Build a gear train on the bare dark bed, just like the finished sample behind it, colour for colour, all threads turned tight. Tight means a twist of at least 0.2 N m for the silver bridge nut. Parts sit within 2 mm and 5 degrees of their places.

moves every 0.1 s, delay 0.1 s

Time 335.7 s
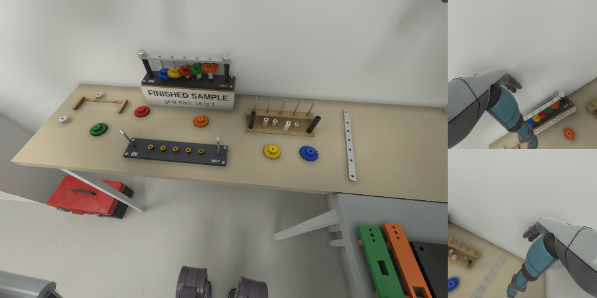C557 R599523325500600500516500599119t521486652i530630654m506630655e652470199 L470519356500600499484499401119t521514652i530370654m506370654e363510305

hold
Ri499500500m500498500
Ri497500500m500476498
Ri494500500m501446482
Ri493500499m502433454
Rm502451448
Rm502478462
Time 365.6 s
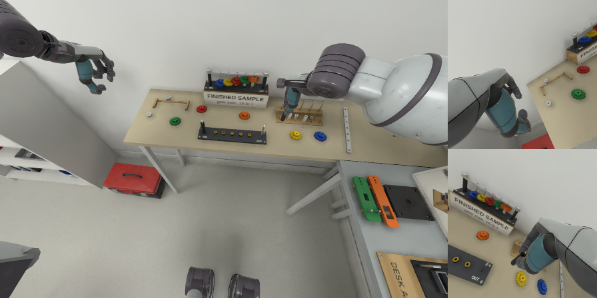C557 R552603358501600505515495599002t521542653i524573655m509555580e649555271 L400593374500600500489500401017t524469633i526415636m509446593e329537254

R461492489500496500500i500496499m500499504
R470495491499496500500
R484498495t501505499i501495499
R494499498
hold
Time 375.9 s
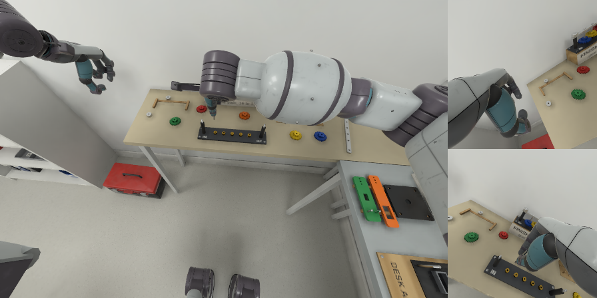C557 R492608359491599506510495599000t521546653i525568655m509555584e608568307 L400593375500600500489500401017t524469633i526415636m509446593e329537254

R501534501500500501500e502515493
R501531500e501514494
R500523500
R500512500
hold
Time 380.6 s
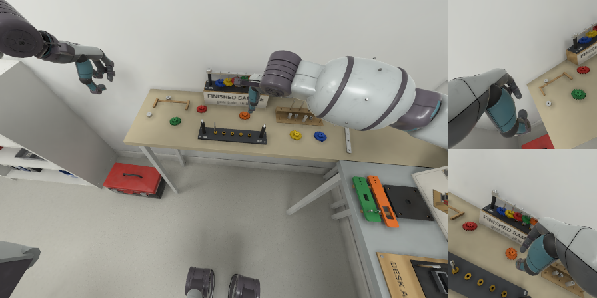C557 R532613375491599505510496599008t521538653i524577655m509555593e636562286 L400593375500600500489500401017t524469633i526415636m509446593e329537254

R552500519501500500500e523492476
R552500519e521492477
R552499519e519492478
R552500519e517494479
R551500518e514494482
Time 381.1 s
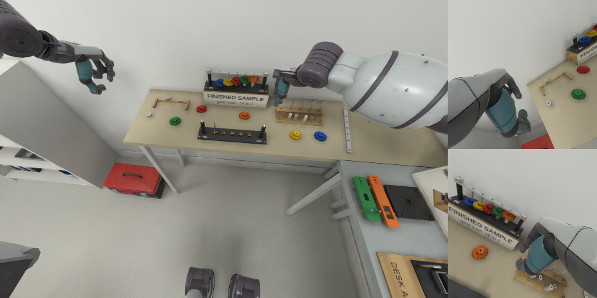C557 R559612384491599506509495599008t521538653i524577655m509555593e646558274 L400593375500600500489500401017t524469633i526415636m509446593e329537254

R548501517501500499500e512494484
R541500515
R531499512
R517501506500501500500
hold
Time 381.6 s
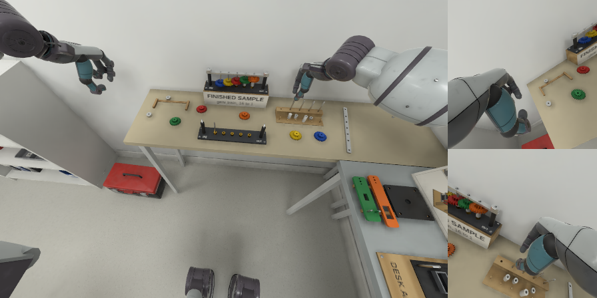C557 R578613391491599506510495599008t521538653i524577655m509555593e650556269 L400593375500600500489500401017t524469633i526415636m509446593e329537254

hold
hold
hold
R500510500t500501500
R500519500t500504499i500499500
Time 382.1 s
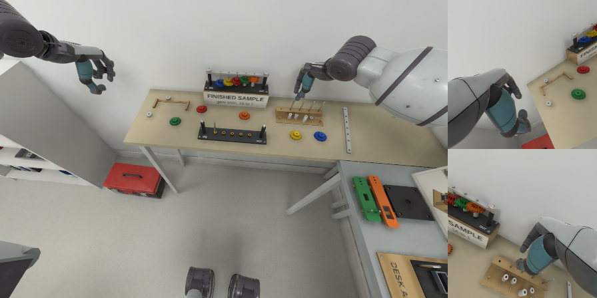C557 R578615391492599506510495599007t521539653i524577655m509555593e650556269 L400593375500600500489500401017t524469633i526415636m509446593e329537255

R500526499t501507498i501496499m500499498
R500524500t500501500i499501500m500499500e498507500
R499521499t500502500i500499500
R500514500t500504499i500496499m500500497
R500509500t501508498i501493498m500499496
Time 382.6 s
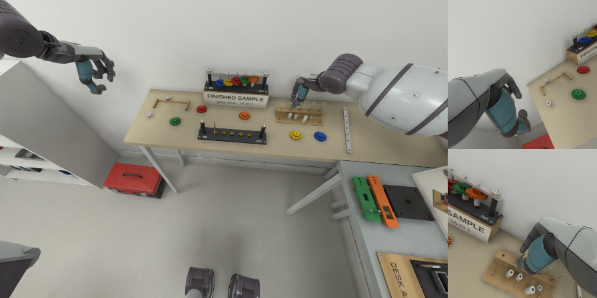C557 R577625391492599506510495599001t521543653i524575654m509554592e649561268 L400593375500600500489500401017t524469633i526415636m509446593e329537255

Rt500496501i500501501m500500501
hold
Rt499492502i499505502
Rt500497500
hold
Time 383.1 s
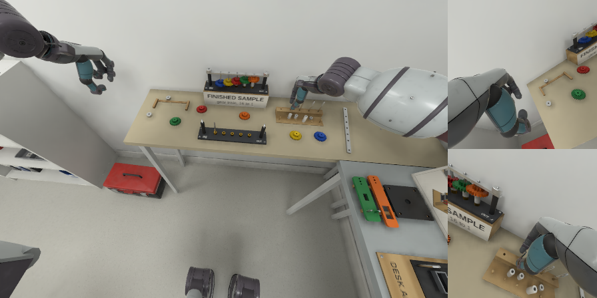C557 R578626391492599506510495599006t521539653i523577655m509554593e649561268 L400593375500600500489500401017t524469633i526415636m509446593e329537255

hold
Rt500502500i500497500
Rt500505500i501494500
Ri501493499
Rt500504500i501493500
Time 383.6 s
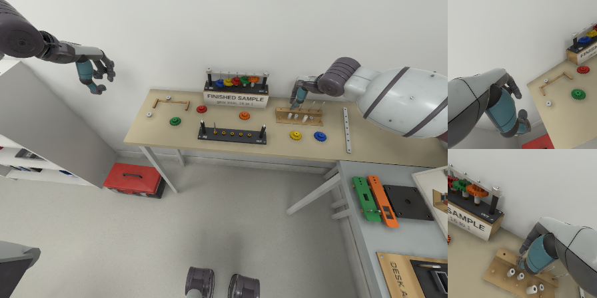C557 R578626391492599506510495599000t521543653i524572655m509554593e649561268 L400593375500600500489500401017t524469633i526415636m509446593e329537255

Rt500504500i501494500
Ri501495500
Rt500499500i500497499
Rt500503499i500495498m500500499
R500499500t501505498i501495498m500500496
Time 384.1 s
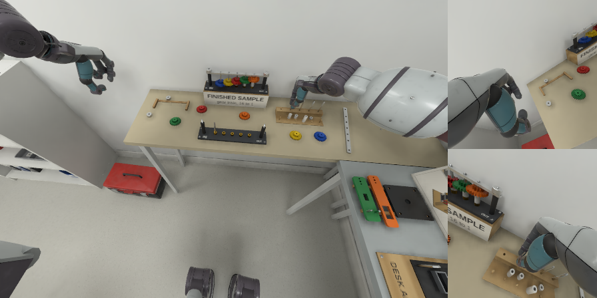C557 R578626391492599506510495599000t521544653i525567655m509554592e649561268 L400593375500600500489500401017t524469633i526415636m509446593e329537255

R500494500t501506498
R499486500m500500496
R497476499m500500496
R492469497i500495499m500500496
R479470492m500500497e499488506
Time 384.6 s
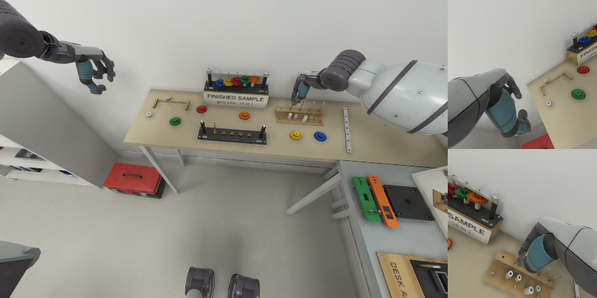C557 R576617390492599507510494599000t522545653i525567655m509554586e650558268 L400593375500600500489500401017t524469633i526415636m509446593e329537254

R464476485m500501497e496491510
R454484481e492497514
R451490480e489502516
R450494479e486503519
R449494479e484504521
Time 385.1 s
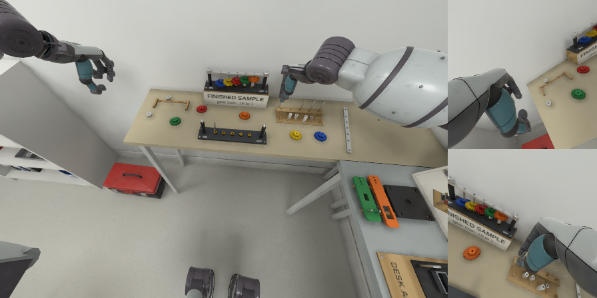C557 R552609380492599507510494599000t521545653i525567655m509555583e646557275 L400593374500600500489500401017t524469633i526415636m509446593e329536254

R449495479499499500500e482504522
R450494480e480504523
R450494479e478504524
R450495479e475505526
R450494479e473504527
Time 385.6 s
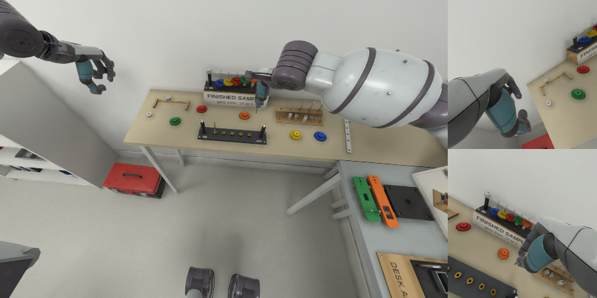C557 R526606369492599506510494599000t521545653i525567655m509555583e635559288 L400593375500600500489500401017t524469633i526415636m509446593e329537255

R450495479e471505527
R451494479e468504527
R454495481e468503526
R461496484e471502522
R471497487e477502516
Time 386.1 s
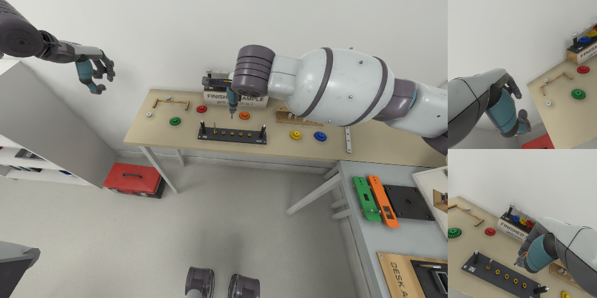C557 R503603360492599506510494599000t521545653i525567655m509555583e620561301 L400593374500600500489500401017t524469633i526415636m509446593e329537254

R484498493
hold
hold
hold
R500512500501500501500
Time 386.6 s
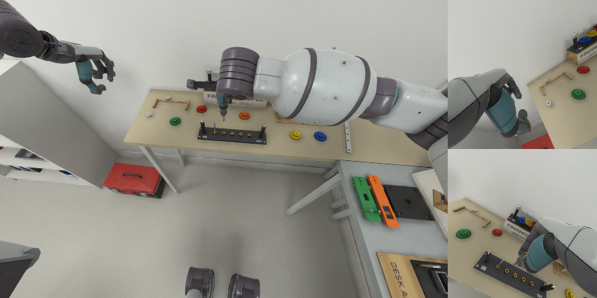C557 R501603358492599506510495599000t521545653i525567655m509555583e616562303 L400593375500600500489500401017t524469633i526415636m509446593e329537254

R501525500503500502500
R502536499503500502500e506521490
R502536500502500502500e505519490
R501531500e503516492
R500522500501500501500e501512494
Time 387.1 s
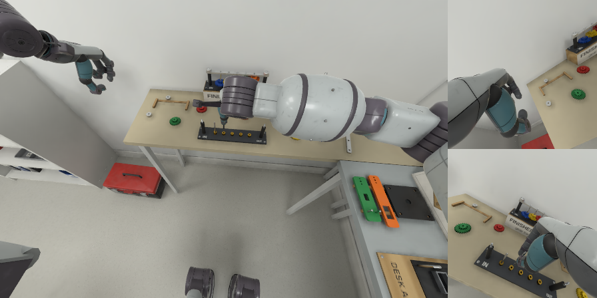C557 R501618359489599509510492599000t521545653i525567655m509555583e617571299 L400593375500600500489500401017t524469633i526415636m509446593e329537254

R499512499
R500504499
hold
R500500500
hold
R500503500
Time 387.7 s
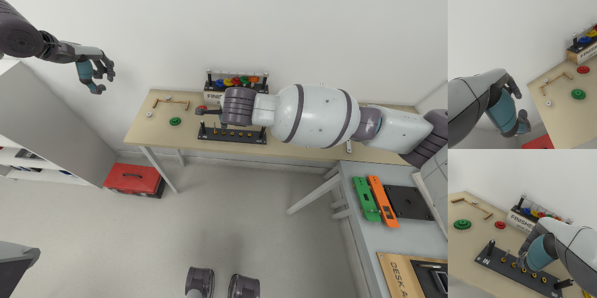C557 R501622359489599510510491599000t521545653i525567655m509555583e618573298 L400593375500600500489500401017t524469633i526415636m509446593e329537254

R500506500
hold
R500502500
hold
hold
R500498500
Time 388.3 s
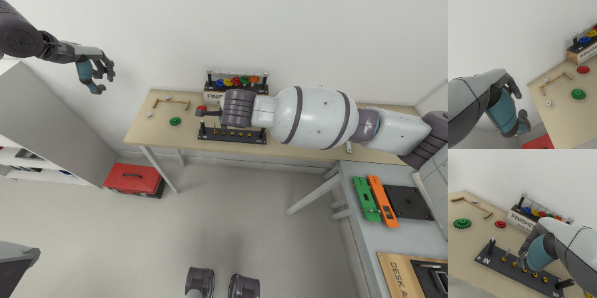C557 R501623359489599510510491599000t521545653i525567655m509555583e618573298 L400593375500600500489500401017t524469633i526415636m509446593e329537255

R500496500
R499496501
hold
R499502500
R500506500
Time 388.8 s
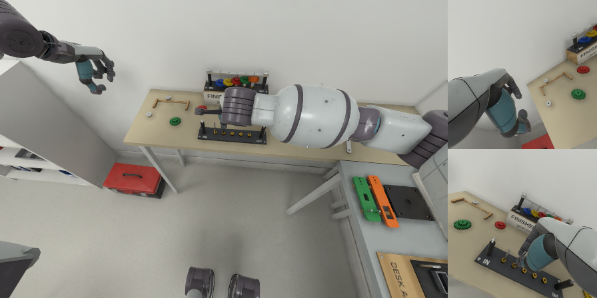C557 R501622359489599510510491599000t521545653i525567656m509555583e618573298 L400593375500600500489500401017t524469633i526415636m509446593e329537254

R500506500
hold
hold
hold
R500506500
R500511500e500503499
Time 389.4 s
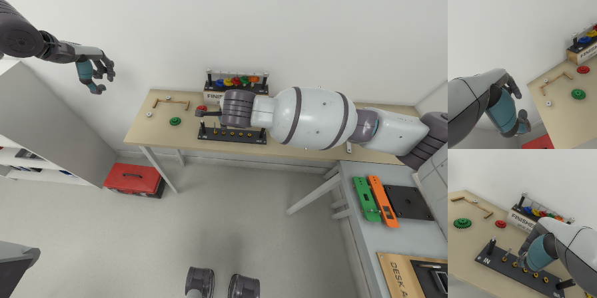C557 R501624359489599510510491599000t521545653i525567656m509555583e617574298 L400593375500600500489500401017t524469633i526415636m509446593e329537254

R500510500
hold
hold
hold
Rt501502500i500497499
Rt500501500i500499500
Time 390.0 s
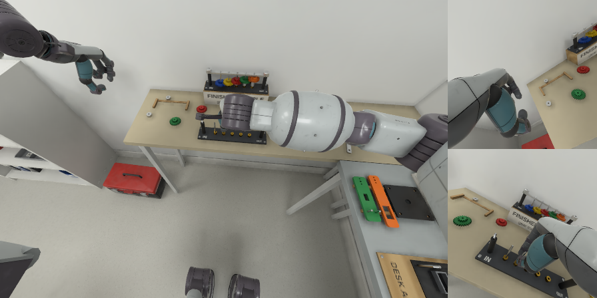C557 R501626359489599510510491599000t521545653i525567656m509555583e617575297 L400593375500600500489500401017t524469633i526415636m509446593e329537254

Rt500499500i500501500
Ri500501500
Rt500499500i500501500
Rt501500499i499507501
Rt500496499i498513501m500500501
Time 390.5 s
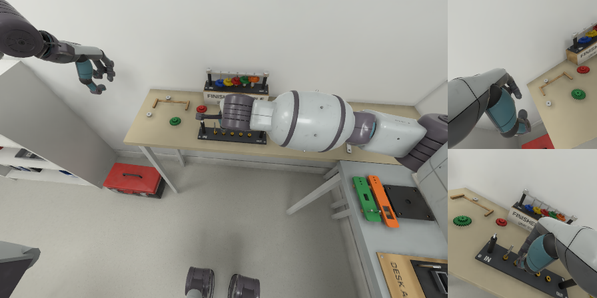C557 R501626359489599510510491599000t521542653i525565655m509555583e617575297 L400593375500600500489500401017t524469633i526415636m509446593e329537254

R500501500t501492500i498518500m500499505
Rt500493500i498516499m500500507
Rt500497501i500503499m500500503
Rt500501500m500500503
Rt500503500m500500503
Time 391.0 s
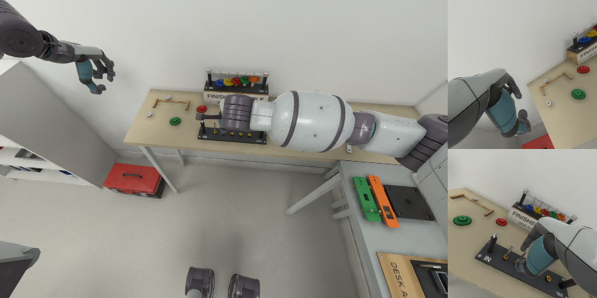C557 R501627359489599510510491599012t521536653i523582655m509555588e617575297 L400593375500600500489500401017t524469633i526415636m509446593e329537254

Rt500503500
Rm500500503
R500492500
R500478500i500499500
R508468503e506480503
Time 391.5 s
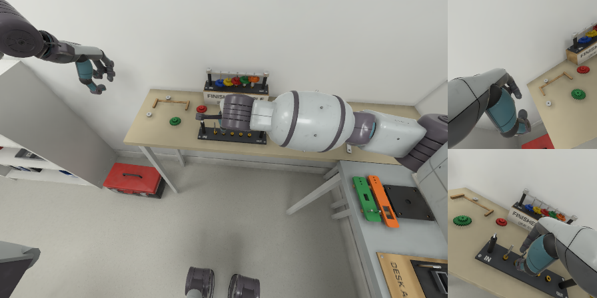C557 R501625359488599510510491599007t521539653i524578655m509554593e617574298 L400593374500600500489500401017t524469633i526415636m509446593e329537254

R520467508
R535475513
R546488516499500499500
R551496518e534486475
R552499519499500500500e533486473
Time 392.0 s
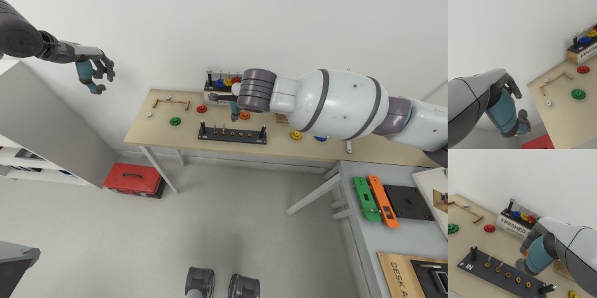C557 R516613364490599510510491599007t521539653i524577655m509554593e630564291 L400593375500600500489500401017t524469633i526415636m509446593e329537254

R552500519499500500500e531488472
R552500519e527490473
R552500519e525490474
R552500519500500499500e523490475
R552500519e519492477
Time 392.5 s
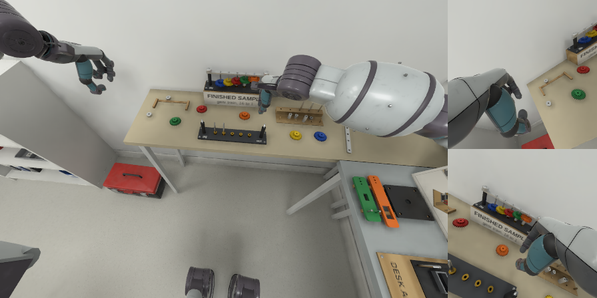C557 R543613374490599508509493599007t521539653i524577655m509554593e644559277 L400593374500600500489500401017t524469633i526415636m509446593e329537254

R552500519499501500500e518491478
R552500518499501500500e516491479
R552500518e514492481
R551499518500500499500e512493483
R550501517e510495485
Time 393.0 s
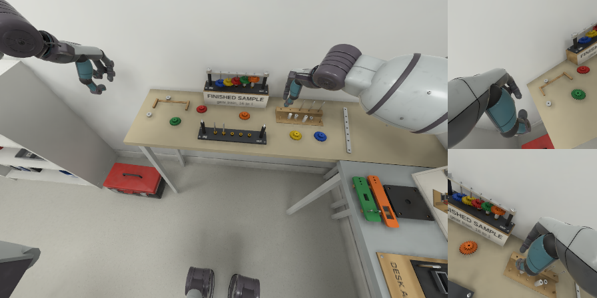C557 R569613383491599507510494599007t521539653i524577655m509554593e652555267 L400593375500600500489500401017t524469633i526415636m509446593e329537254

R545499516e508494488
R536500513
R524500509
R511500504500500500500
hold
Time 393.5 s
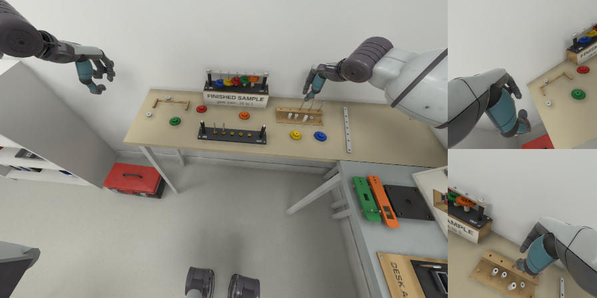C557 R588613390491599506509494599007t521539653i524577655m509554593e654553263 L400593374500600500489500401017t524469633i526415636m509446593e329537254

hold
R499509500t500501500i500499500
R499519500
R500526499
R500525500500500499500
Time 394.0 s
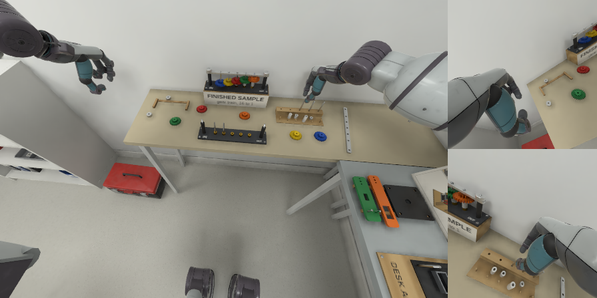C557 R588617390492599506510494599006t522539653i524577655m509554593e654555263 L400593375500600500489500401017t524469633i526415636m509446593e329537254

R500521499
R499515500e498503502
R500509500
hold
hold
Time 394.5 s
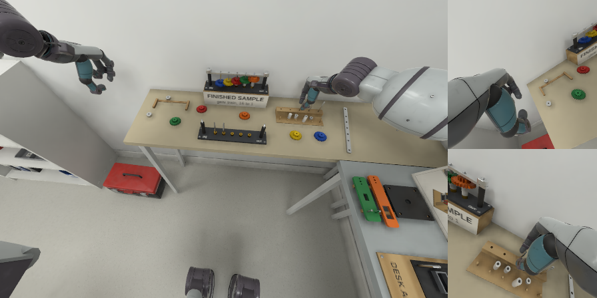C557 R588626390492600506509494599006t522540653i524576655m509554593e653558264 L400593375500600500489500401017t524469633i526415636m509446593e329537254

hold
Rt500501500i500497500
Rt500504500i501494500
Ri501494500
Rt500504500i501493500
Rt500504500i501494500
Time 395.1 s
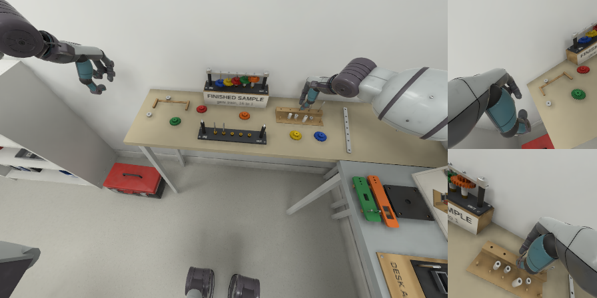C557 R588626390492600506510494599000t522543653i524571655m509554593e653558264 L400593375500600500489500401017t524469633i526415636m509446593e329537254

Rt500504500i501494500
R500499500t499500500i500497499
R500494500t500503499i501494498m500500499
R500487500t500505498m500499496
R497476499t501507498
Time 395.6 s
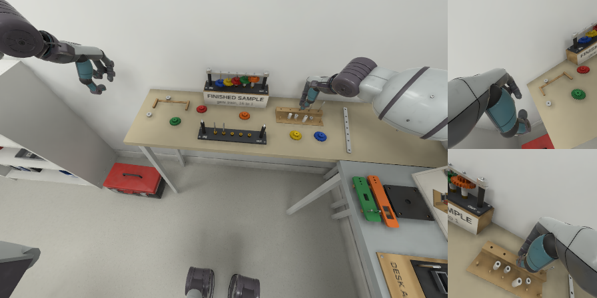C557 R588624390492600506510494599000t521542654i525563655m509554592e653557263 L400593375500600500489500401017t524469633i526415636m509446593e329537254

R492469497m500500496
R477469491t502507498i500500499m500500496
R463475485e497492508
R452484481m500500496e494495512
R450489480e491499515
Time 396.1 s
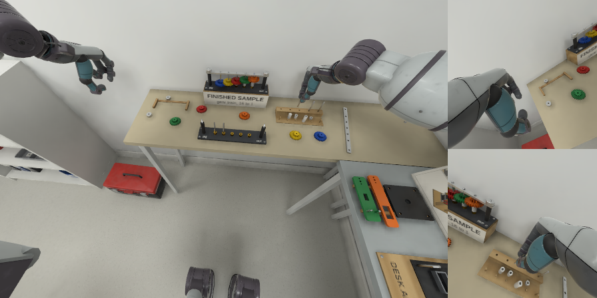C557 R577611385492599507510494599000t521542653i526563655m509554586e652553266 L400593375500600500489500401017t524469633i526415636m509446593e329537255

R449495479e489503517
R449495480e488504519
R449495479e485503522
R449495479e483504523
R449494479e480505525
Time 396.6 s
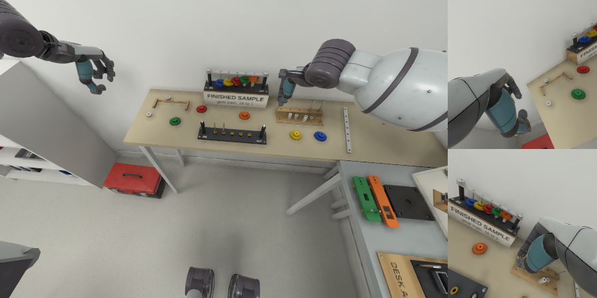C557 R548607373493599507510494599000t521542653i526563655m509554584e646555276 L400593375500600500489500401017t524469633i526415636m509446593e329537254

R449495480e478504527
R449495480e476505528
R449494480e473505529
R451494479e472505528
R453495480e471502528
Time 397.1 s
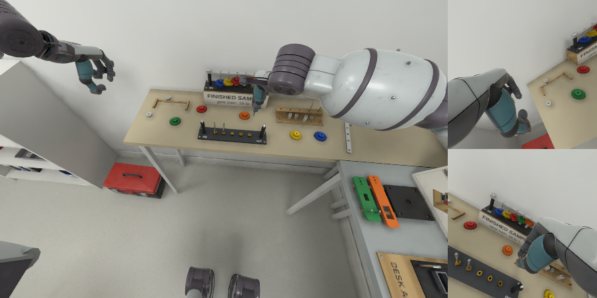C557 R525605364492599507510494599000t521542653i526563655m509554584e633558290 L400593375500600500489500401017t524469633i526415636m509446593e329537254

R460496484
R470497488
R484498493
R494499497
R500500500500500501500
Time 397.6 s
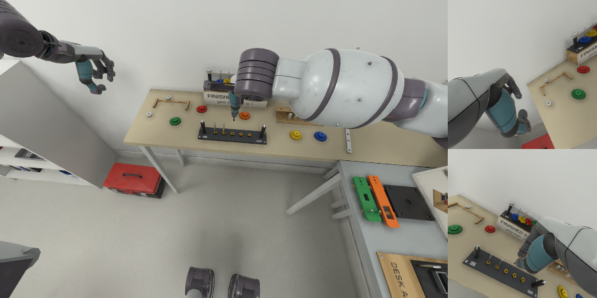C557 R510603357493600507510494599000t521542653i526563655m509554584e624559298 L400593375500600500489500401017t524469633i526415636m509446593e329537254

hold
hold
R500512502497500501500
R501526504494500502500e500510497
R502536505493500502500e500514496
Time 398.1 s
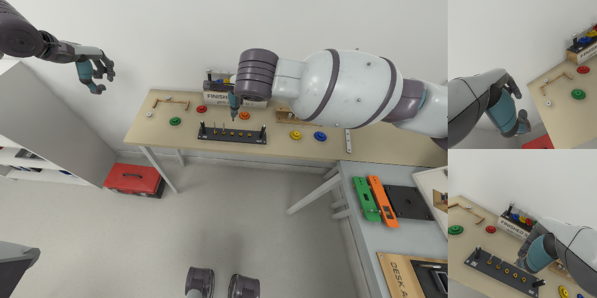C557 R510606358491600504510497599000t521542653i526563655m509554584e624561297 L400593375500600500489500401017t524469633i526415636m509446593e329537255

R502535504495500502500e500516495
R501530502e500515495
R500522500
R500511500
R500505499
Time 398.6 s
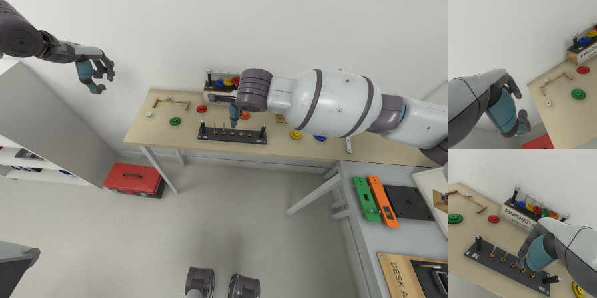C557 R510621359489599498510503599000t521542653i526563655m509554584e624567295 L400593375500600500489500401017t524469633i526415636m509446593e329537254

hold
hold
R500501500
R500502501
R500504501
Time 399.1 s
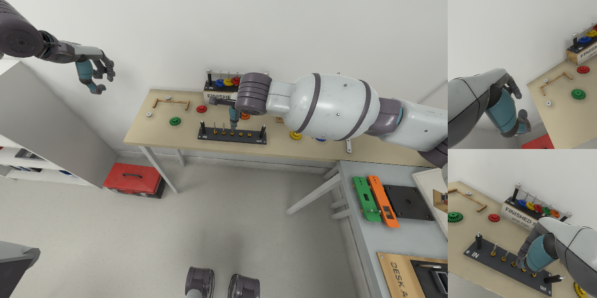C557 R510622359489599498510503599000t521542653i526563655m509554584e624568295 L400593375500600500489500401017t524469633i526415636m509446593e329537254

R500505500
hold
R500501500
hold
hold
R500507500
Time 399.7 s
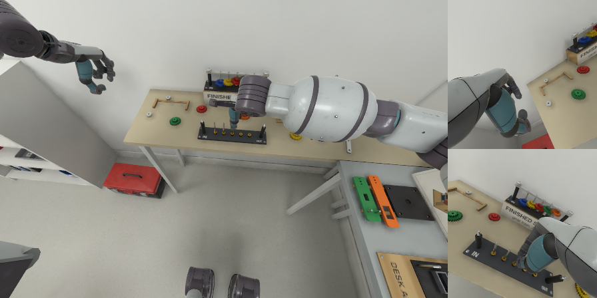C557 R510623359489599498510503599000t521542653i526563655m509554584e624569295 L400593375500600500489500401017t524469633i526415636m509446593e329537254

R500512500
R500511500
hold
hold
hold
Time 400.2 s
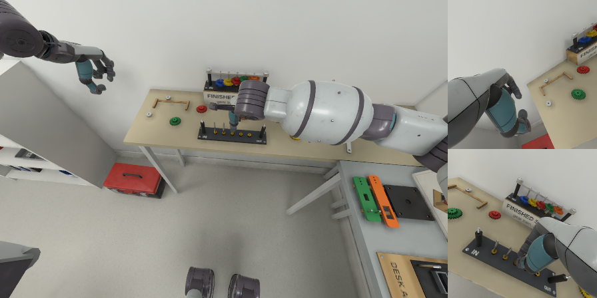C557 R510627359489599498510503599000t521542653i526563655m509554584e623571294 L400593375500600500489500401017t524469633i526415636m509446593e329537255

Rt501503499
Rt500499500
Ri500501500
hold
Rt500501499i499504501
Rt500500499
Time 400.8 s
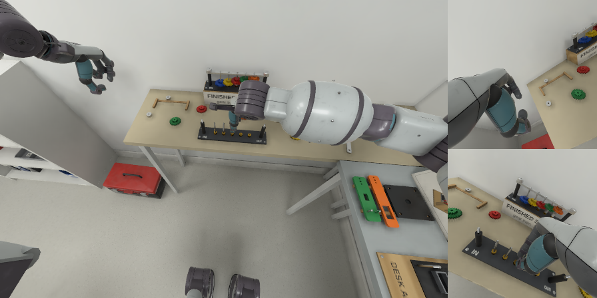C557 R510627359489599498510503599000t521539654i526561654m509554584e623571294 L400593375500600500489500401017t524469633i526415636m509446593e329537254

Rt501497499i499509502m500500501
Rt501493500i498518502m500500504
Rt501492500i497524501m500500507
Rt500496500i497517500m500500507
Rt500501500i499503499
